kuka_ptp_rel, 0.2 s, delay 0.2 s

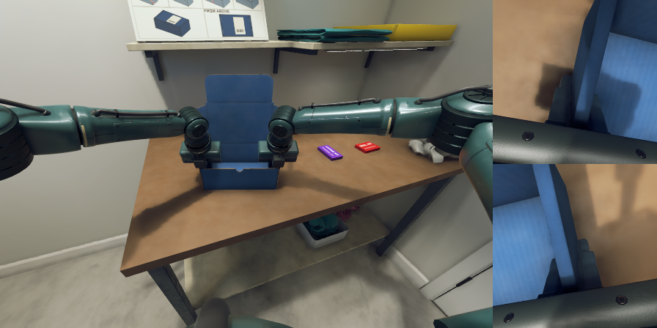R joints 105 33 -112 91 85 -68 67, 567 -173 24, 32 -5 -95, -14 -99 1, 9. L joints 104 13 -113 74 93 -63 53, 598 45 24, 33 -5 -94, -14 -99 0, 10. Torso joints 248. Base. Head -9 36. Camera 113 -13 391, 80 -12 -59, -15 -99 0

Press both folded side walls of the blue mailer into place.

R: PTP_REL {A1 -0.19, A2 -0.25, A3 0.22, A4 -0.18, A5 0.10, A6 0.20, A7 -1.43}
R: GRIP(8.1)
L: PTP_REL {A1 0.90, A2 0.83, A3 -0.52, A4 2.26, A5 -0.55, A6 -0.23, A7 2.92}
L: GRIP(8.8)
